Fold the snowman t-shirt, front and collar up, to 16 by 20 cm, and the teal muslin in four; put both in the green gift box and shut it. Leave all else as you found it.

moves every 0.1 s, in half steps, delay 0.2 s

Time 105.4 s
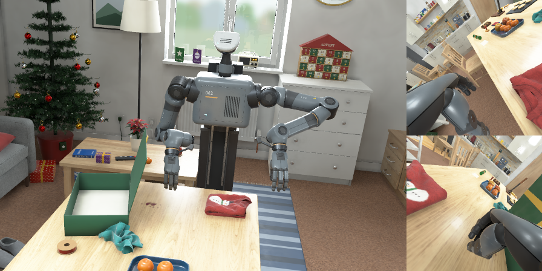C520 R488714662500600500508500400005t517536624i524558625m506558625r486558621e460692773 L599695652501600501490499600080t517501624i528405625m506405625r483405621e662629743

L503500506 B511501531
L501500504 B505501515
R495502507 L498498504
L500498506
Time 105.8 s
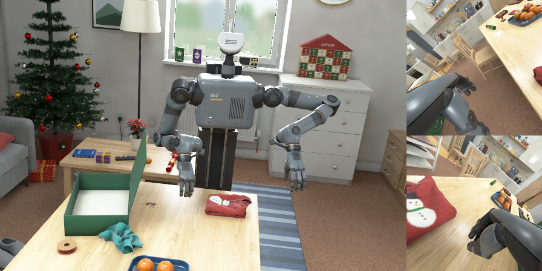C520 R500714653500600501518501402005t517536624i524558625m506558625r486558621e461692760 L611695655500600501480499598080t517501624i528405625m506405625r483405621e664629752

hold
hold
hold
hold
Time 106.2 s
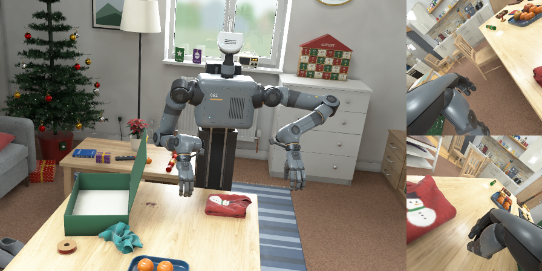C520 R499714654500600500518500402005t517536624i524558625m506558625r486558621e461692761 L610694655501600500480500598080t517501624i528405625m506405625r483405621e664629751

hold
R496492490497502503500t500499500i500501500m500501500r500501500 L500500506500500500500 B500500500
R494482473496506504500t500497500i500502500m500502500r500502500
R494480463495506507500t500496500i500503500m500503500r500503500
